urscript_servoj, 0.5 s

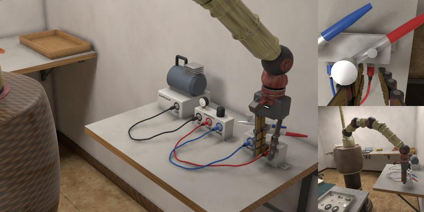R joints 49 67 21 45 0 47 -26, 537 -577 57, -1 0 -100, -39 -92 0, 28. Torso joints 404. Base. Camera -552 -686 686, 84 34 -42, 38 -92 0
servoj([0.8505, 1.1711, 0.3582, 0.7874, -0.0019, 0.8254, -0.4484])
rq_move(202)
set_torso([0.404])
set_base([0.000, 0.000, 0.0000])

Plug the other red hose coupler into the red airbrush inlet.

servoj([0.8505, 1.1262, 0.3688, 0.8197, -0.0023, 0.8273, -0.4485])
rq_move(198)
